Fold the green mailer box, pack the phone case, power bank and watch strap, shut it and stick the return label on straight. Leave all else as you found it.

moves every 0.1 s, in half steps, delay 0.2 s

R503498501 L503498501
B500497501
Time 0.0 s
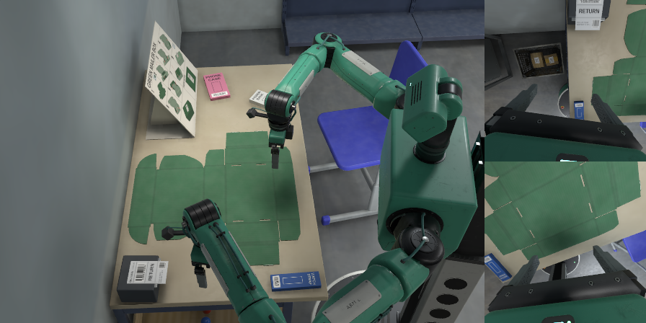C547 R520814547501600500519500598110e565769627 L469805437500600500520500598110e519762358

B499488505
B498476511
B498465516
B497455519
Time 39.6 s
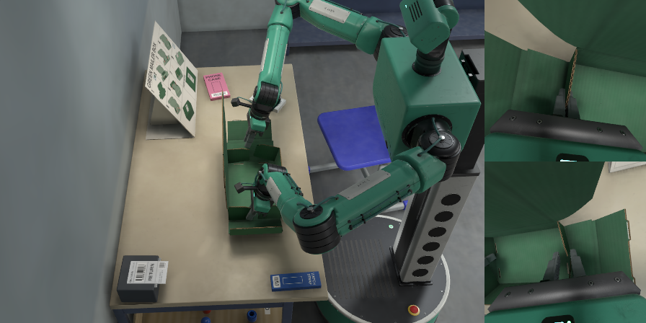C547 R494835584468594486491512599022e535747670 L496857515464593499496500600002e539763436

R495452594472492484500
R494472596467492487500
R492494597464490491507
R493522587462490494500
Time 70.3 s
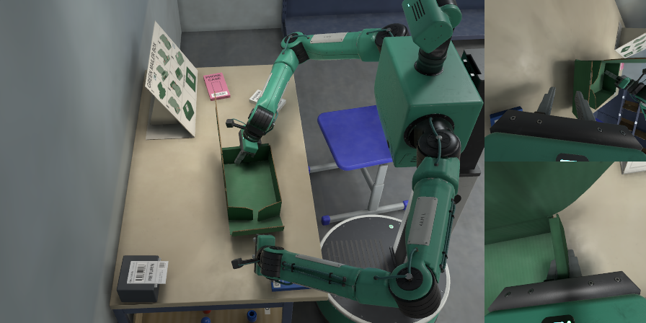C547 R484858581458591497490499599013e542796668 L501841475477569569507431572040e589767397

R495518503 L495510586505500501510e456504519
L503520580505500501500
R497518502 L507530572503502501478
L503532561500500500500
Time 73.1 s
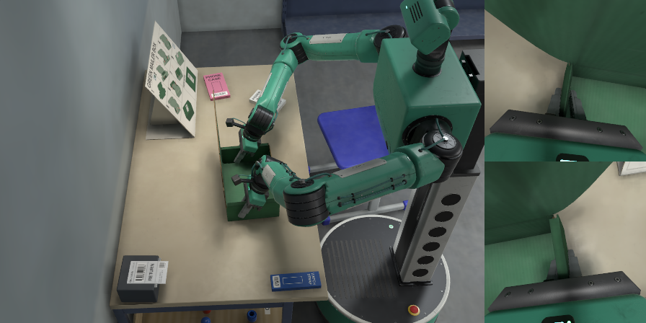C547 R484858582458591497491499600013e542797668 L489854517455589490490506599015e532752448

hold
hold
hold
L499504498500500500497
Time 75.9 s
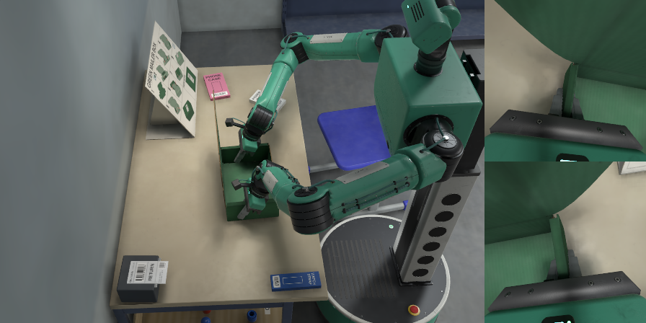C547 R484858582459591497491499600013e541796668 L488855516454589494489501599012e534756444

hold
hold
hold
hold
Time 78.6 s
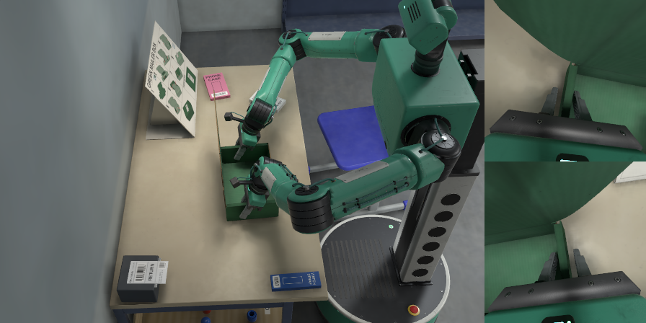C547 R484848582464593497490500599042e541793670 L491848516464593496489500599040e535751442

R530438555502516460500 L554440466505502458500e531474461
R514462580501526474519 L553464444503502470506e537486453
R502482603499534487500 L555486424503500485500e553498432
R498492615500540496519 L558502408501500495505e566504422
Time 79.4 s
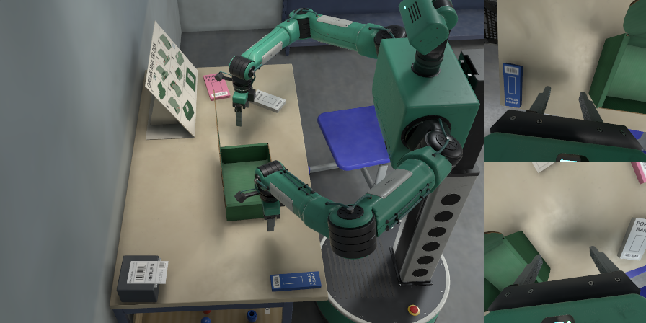C547 R490831616499600499528501596106e549780685 L513833491500600502490498600063e556741418

R470504610500542500500 L554510401
R461506611500542500500 L555510400499500498505
R457508609500542500500 L556510402499500498500e611542451
R454508608500544500500 L551510410e607542461
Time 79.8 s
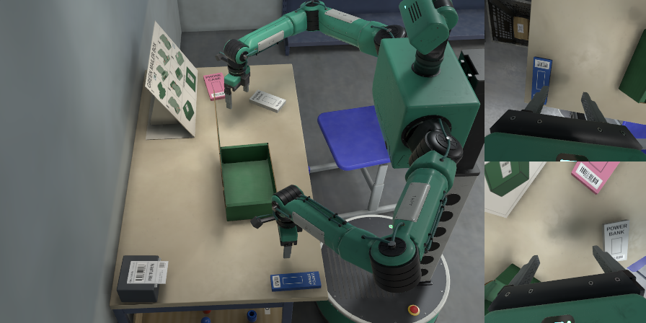C547 R485832640499600499557501582108e560778695 L524836470499600501492499600073e577748402

R453506606500544500500 L532506444e564520479
R452506607501542502500 L512500481
R452512607501542502500
R453512606500542500500
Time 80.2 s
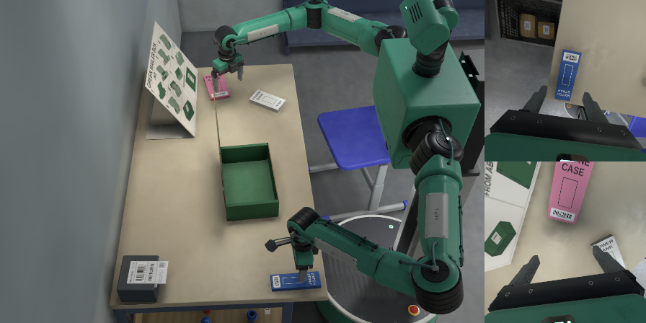C547 R475833664499600499581501559108e562777697 L533837454500600501492499600073e599755393

R453506606500542500500 L500498500500502500500
R459504596501538502500
R476502558503524501500
R492500518
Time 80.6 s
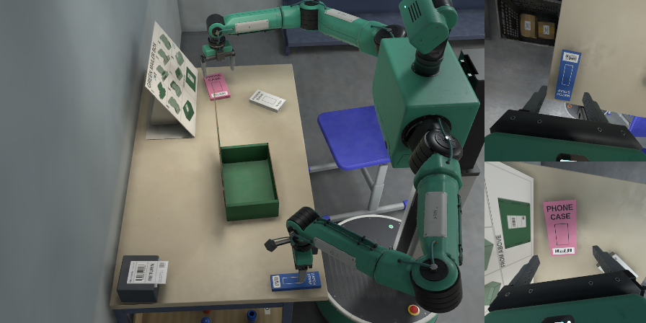C547 R464836687500600499595501531108e559777694 L532837454500600501493499600073e599755393

hold
R501498497501500502500
R502498499
hold
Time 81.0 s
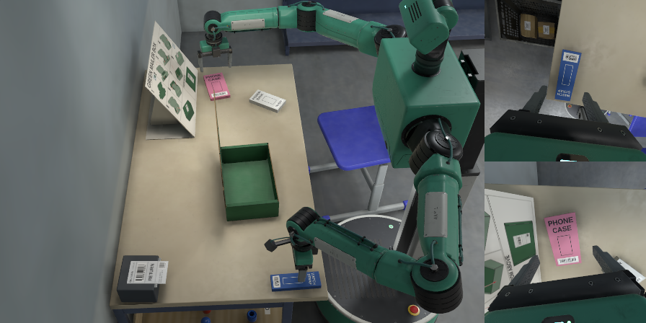C547 R462837692500600500597500524108e556777692 L532837454500600501493499600073e599755393

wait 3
R502496499
hold
R502496499
R502496499
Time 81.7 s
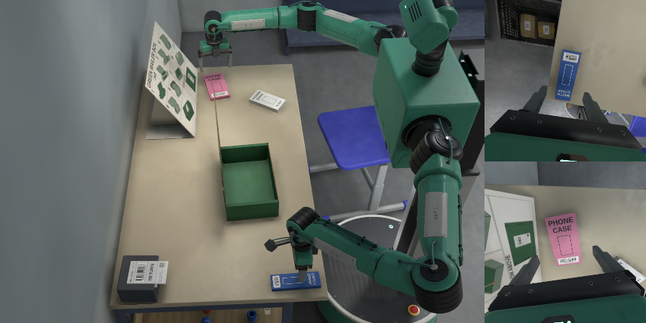C547 R462837692499600500597501524108e556777692 L532837454500600501493499600073e599755393

hold
hold
R500534493
R498570489
R498580489
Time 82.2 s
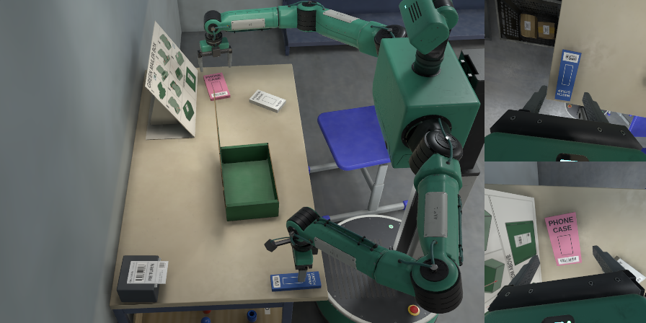C547 R462837692499600500597501524108e556777692 L532837454500600501493499600073e599755393

R499568494
R501560497
R502552499
R504532500
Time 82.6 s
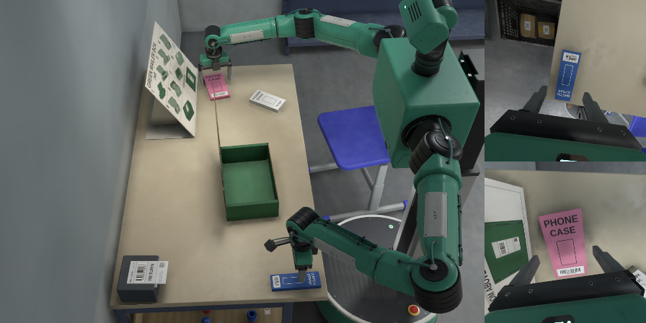C547 R461853690499600500597501524108e554783689 L532837454500600501493499600073e599755393

R503510501
hold
R502496499500500500496
hold
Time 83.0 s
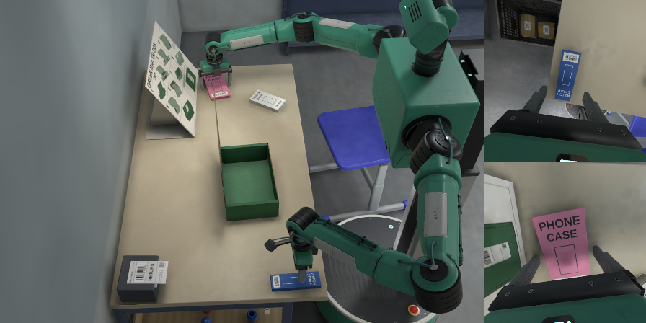C547 R461859690499600500597501524108e554786687 L532837454500600501493499600073e599755393

hold
hold
hold
hold
R502498499500500500496
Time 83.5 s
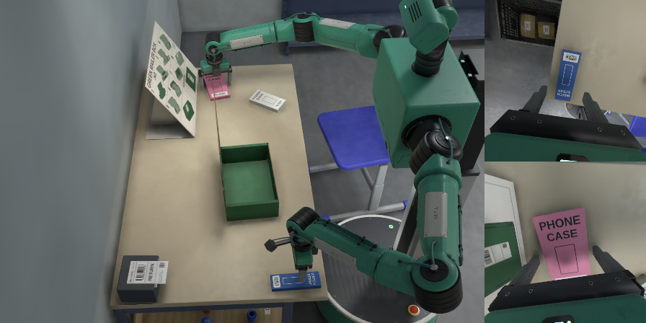C547 R461859690499600500597501524108e553786687 L532837454500600501493499600073e599755393

hold
R503498501500498500496
hold
R503498501500500500496
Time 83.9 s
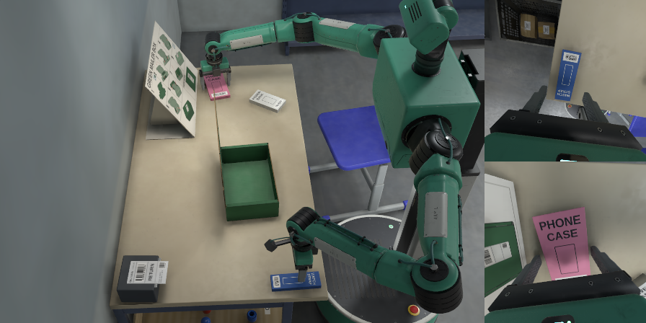C547 R461859690499600500597501524100e553786687 L532837454500600501493499600073e599755393

hold
R503498498500500500496
hold
R502498499500500500496
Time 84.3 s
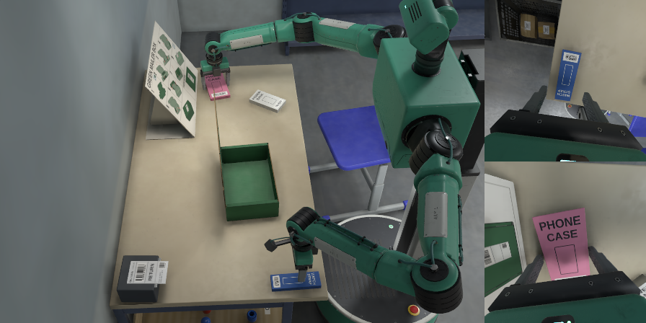C547 R461859690499600500597500525092e553786687 L532837454500600501493499600073e599755393

hold
R502498499501500502496
hold
R503492501
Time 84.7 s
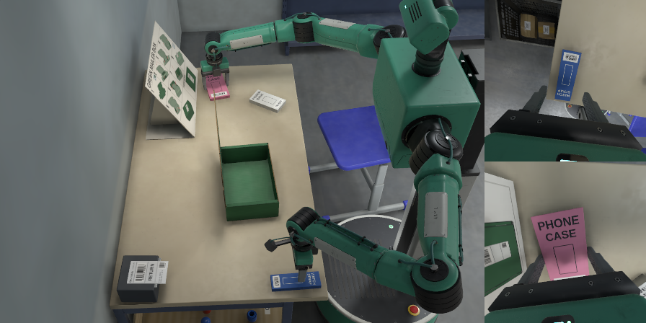C547 R461859690500600500597500525085e553786687 L532837454500600501493499600073e599755393

R503460501
R503432501500500500506
R503444501
hold
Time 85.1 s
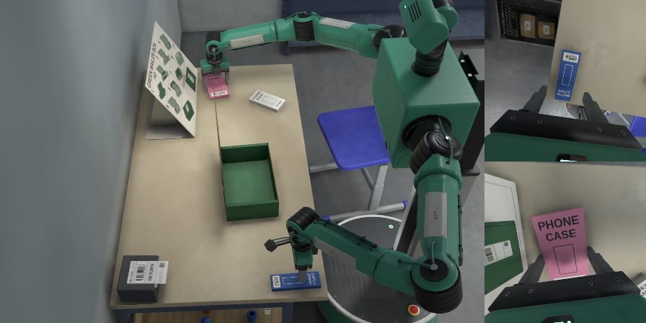C547 R461856690499600500597501525084e554785688 L532837454500600501493499600073e599755393

hold
hold
hold
hold
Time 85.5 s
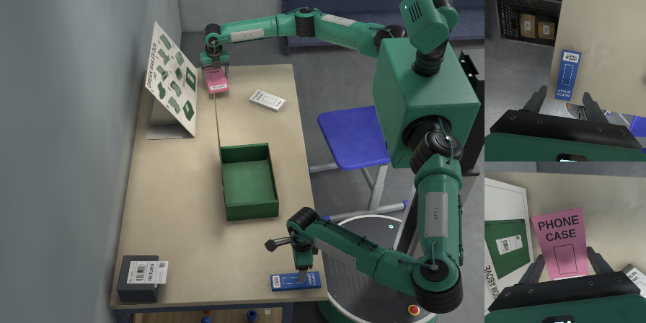C547 R462850690499600500597501525084e555782690 L532837454500600501493499600073e599755393

hold
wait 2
R503448498500504500500
R506400494500506500500
R514396480500506500500
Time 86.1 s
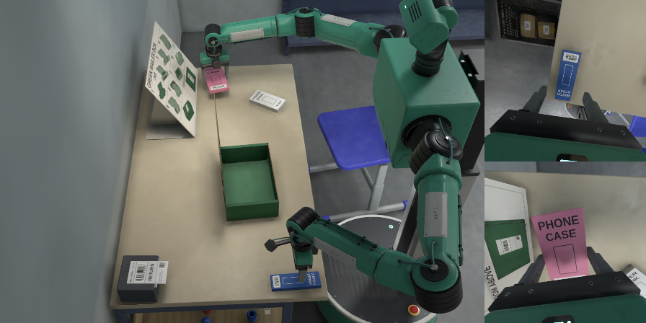C547 R461850690499600500597501525084e555782690 L532837454500600501493499600073e599755393

R522426459500506500500
R533458430500506500500
R542486406499506498500
R550500396499506498500
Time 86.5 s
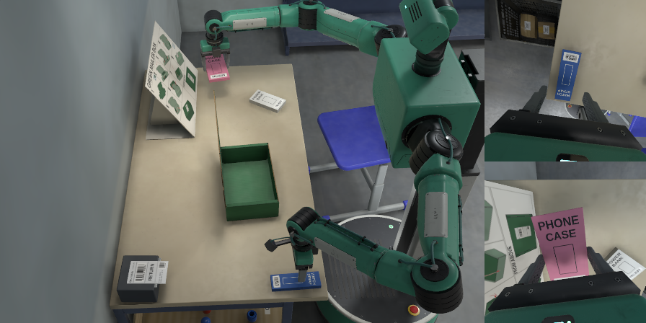C547 R464831686499600501598501520084e557775694 L533837454500600501493499600073e599755393

R550504392497506499500
R552504391
R552506391499504498500
R552504391499506498500
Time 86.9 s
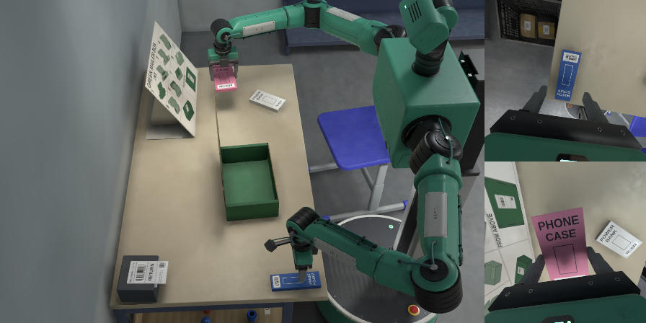C547 R473830664499600501599501516084e561776696 L532837454500600501493499600073e599755393

R552504391
R546504389500504500500
R539504389500504500500
R531502387
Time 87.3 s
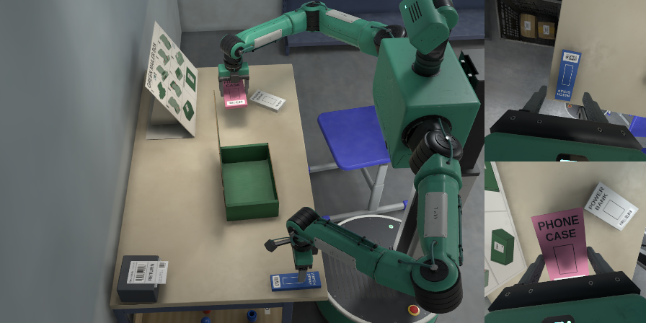C547 R484831641499600501599501512084e560779695 L532837454500600501493499600073e598755393

R522500383
R517500383e444516440
R516500381e443514434
R516500384e444514428
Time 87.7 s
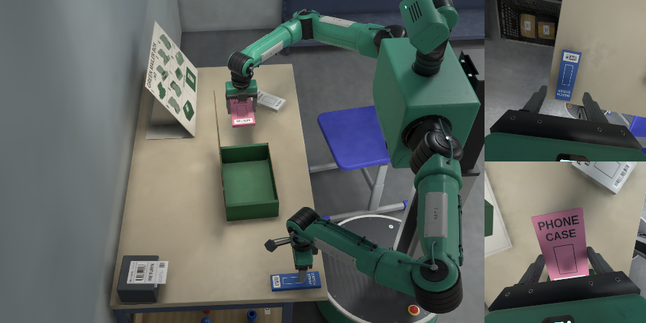C547 R490832616499600501599501511084e551783686 L532837454500600501493499600073e598755393

R516500384
R516500384
R516498384
R516498384
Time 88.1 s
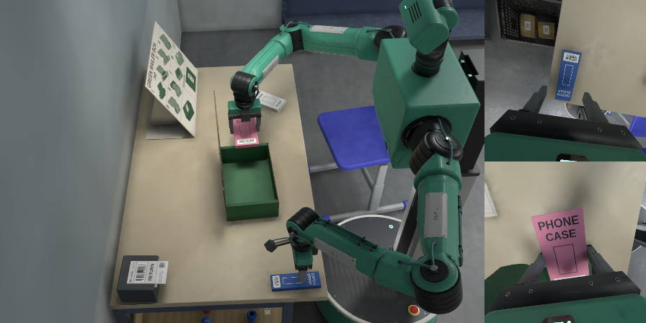C547 R493832590499600501599501511084e539786670 L532837454500600501493499600073e599755393

R517500386
R516500384
R513500392
R511498436
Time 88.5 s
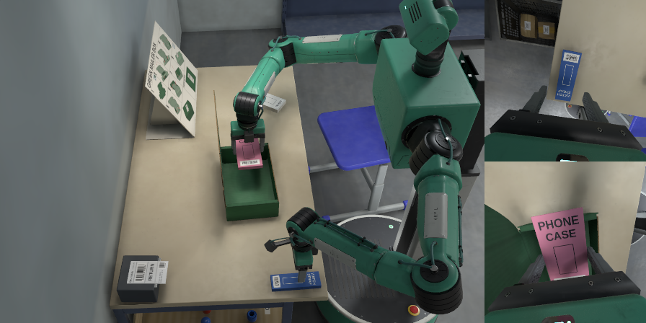C547 R496832565499600501599501511084e529788650 L532837454500600501493499600073e599755393

R507498480497500499500
hold
hold
hold
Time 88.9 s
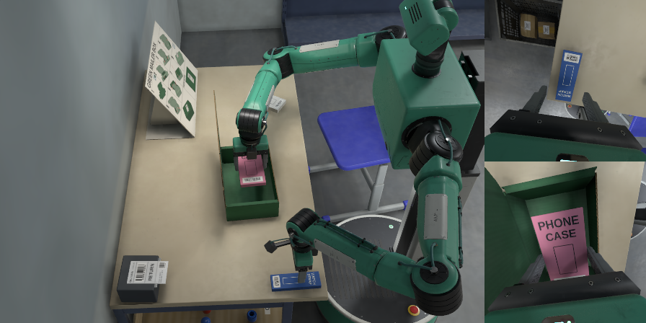C547 R497833549499600501599501511084e525789637 L532838454500600501493499600073e598755393

hold
R500538500
R499578503
R499594503
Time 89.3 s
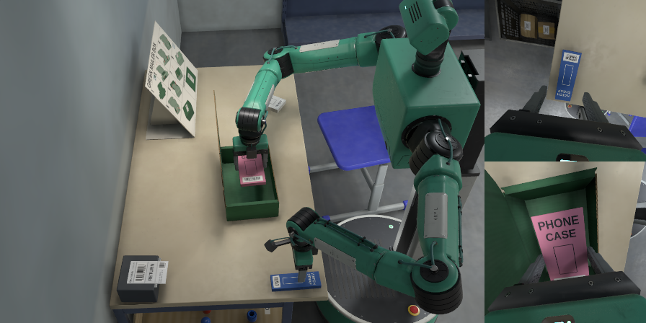C547 R497833549500600500599500511084e525789637 L532837454500600501493499600073e599755393

R501588502
R501574502
R501558502499500503514
R501530502
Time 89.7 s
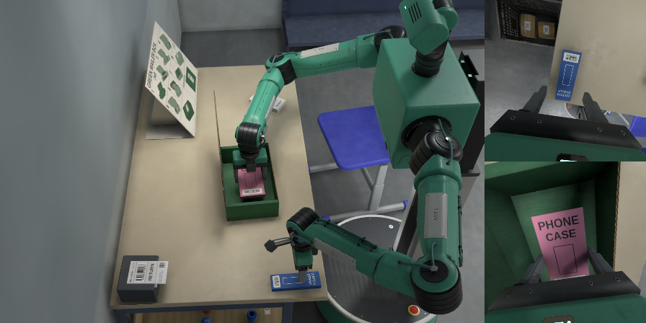C547 R497851549500600500599500511084e528797637 L532837454500600501493499600073e599755393

R504510502500500500500
hold
hold
R501496502
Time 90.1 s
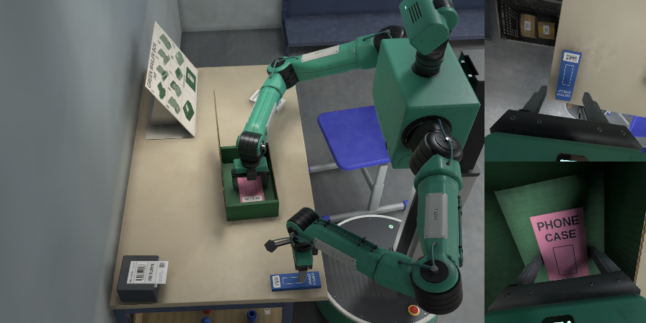C547 R497859549499600500599501511098e529801637 L532837454500600501493499600073e599755393

hold
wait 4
R502498503
hold
R502498503
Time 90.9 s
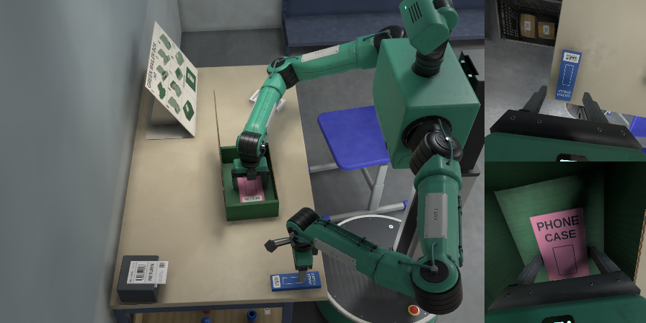C547 R497859549499600500599501511098e529801637 L532837454500600501493499600073e599755393

hold
hold
R501448502
R504396502
R506378506e482454506
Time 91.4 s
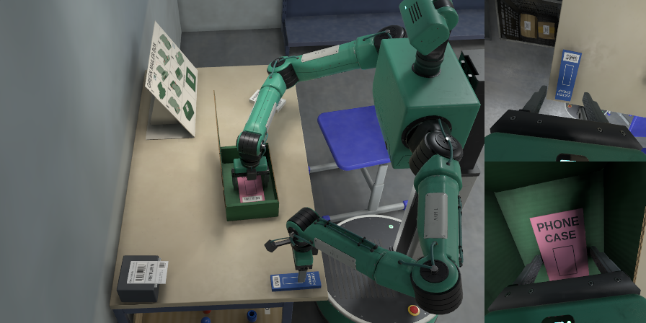C547 R497858550500600500599500511098e529801637 L532837454500600501493499600073e599755393

R509390516500498500500
R512420544500490500500
R515452573500484500500
R517482601500478500500
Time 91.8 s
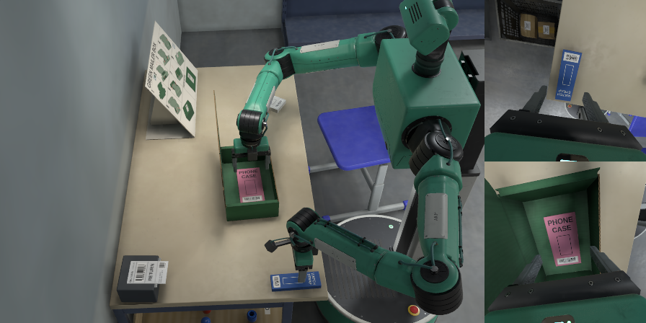C547 R498834552499600500599501512098e526791639 L532837454500600501493499600073e599755393

R520498618502474499500
R522506624502472499500
R519508623500472500500
R518508622500472500500
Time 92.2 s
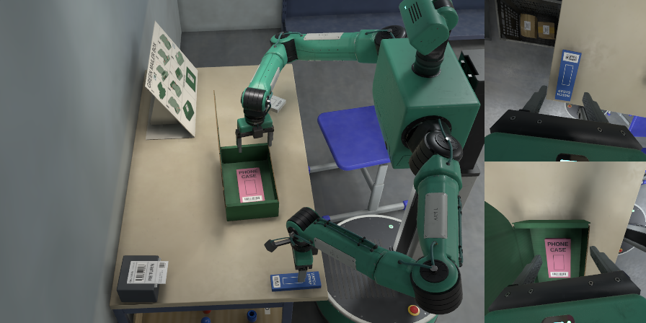C547 R502831574499600500596501529098e531787658 L532837454500600501493499600073e599755393

R519506623502472499500
R520506621502472499500
R518506622500472500500
R518506622500474500500
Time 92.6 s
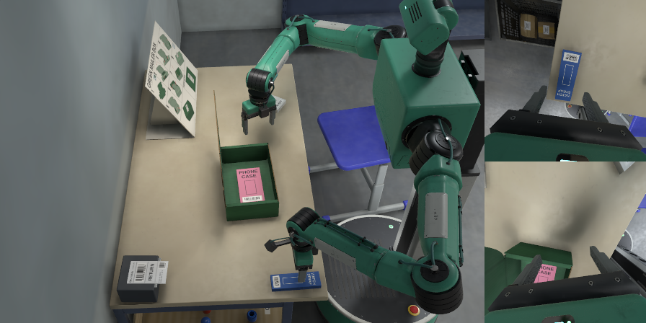C547 R506833600499600500587501549098e546784680 L532837454500600501493499600073e599755393

R519506623502474499500
R520508621502472499500
R520508621500472500497
R520506621500472500500
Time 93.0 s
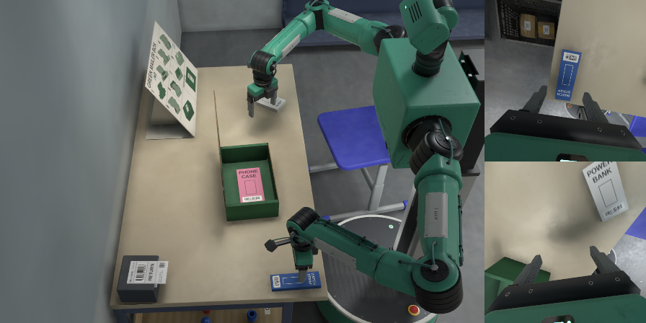C547 R509834627499600500575500566098e565779698 L532837454500600501493499600073e599755393

R519506623501472502500
R518506622503472501500
R517504613502474499500
R513502569500484500500
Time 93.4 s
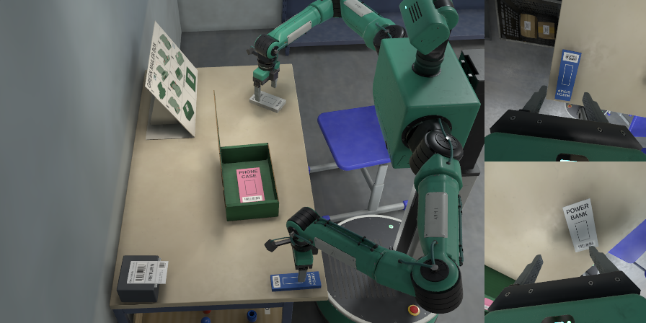C547 R514836653499600500560501580095e585772709 L532837454500600501493499600073e599755393

R505500525
hold
hold
hold
